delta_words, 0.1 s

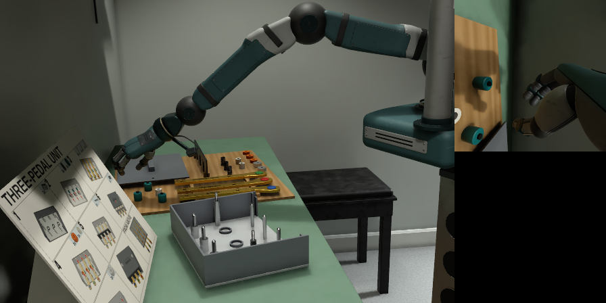R -278 392 1303, -42 73 53, -82 -6 -57, 34, tips 15 22 124, 24 71 125, 6 71 125. Base. Camera 1261, -1 27 96, 100 4 0

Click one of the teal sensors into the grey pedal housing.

R right 6 near 4 tipnear 7 cw 5 tipright 5t500500500i500500500m500501500
